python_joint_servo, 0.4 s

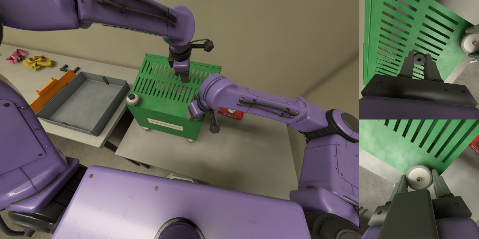R joints 84 33 104 125 -68 -111 91, 406 -14 315, 27 18 -94, 57 -82 0, 59. L joints 159 0 28 98 0 -55 142, 526 52 399, 27 -11 -96, -96 -8 -26, 26. Torso joints 745. Base. Head 9 60. Camera 117 11 745, 50 8 -86, 16 -99 0
right.servo_j([1.469, 0.574, 1.821, 2.180, -1.180, -1.944, 1.596])
right.gripper.move(0.059)
left.servo_j([2.770, 0.003, 0.488, 1.707, 0.002, -0.955, 2.471])
left.gripper.move(0.026)
torso.move(0.745)
base.move(0.000, 0.000, 0.000)
head.move(0.162, 1.041)

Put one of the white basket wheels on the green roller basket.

right.servo_j([1.465, 0.576, 1.817, 2.183, -1.187, -1.940, 1.595])
right.gripper.move(0.078)
left.servo_j([2.770, 0.003, 0.488, 1.708, 0.002, -0.955, 2.471])
left.gripper.move(0.000)
